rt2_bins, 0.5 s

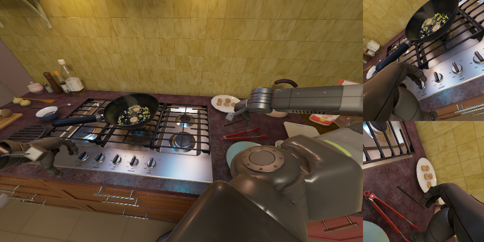R 159 -604 159, -23 -36 -90, 84 -55 1, 54, tips 15 12 124, 24 82 125, 6 81 125, -10 40 66, -21 39 60. L 490 42 172, 0 0 -100, -74 67 0, 62, tips 15 -8 124, 24 -85 125, 6 -86 126, -10 -40 66, -21 -39 60. Base. Head -46 42. Camera 49 -62 569, 52 -53 -67, -72 -70 0

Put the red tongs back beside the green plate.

1 128 128 128 128 128 128 110 128 128 128 128 128 128 128 128 128 128 128 128 128 128 128 128 128 128 128 128 128 89 128 128 128 128 128 128 128 128 128 128 128 128 128 128 128 128 128 128 128 128
